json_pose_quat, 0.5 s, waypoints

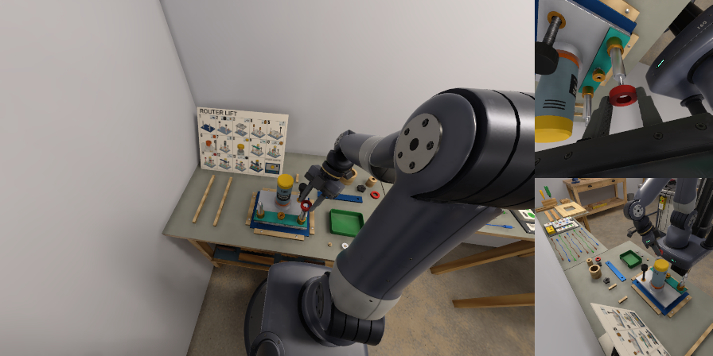R 332 76 185, -38 37 -85, -69 -72 0, 36. Base. Head 9 52. Camera 15 165 707, 61 9 -79, 15 -99 0
{"arm": {"position": [0.332, 0.076, 0.185], "rotation": [0.104, -0.892, 0.359, 0.256], "gripper": 0.036}, "base": [0.000, 0.000, 0.000], "head": [0.150, 0.907]}

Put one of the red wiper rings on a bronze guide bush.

{"arm": {"position": [0.332, 0.076, 0.142], "gripper": 0.001}, "head": [0.148, 0.906]}
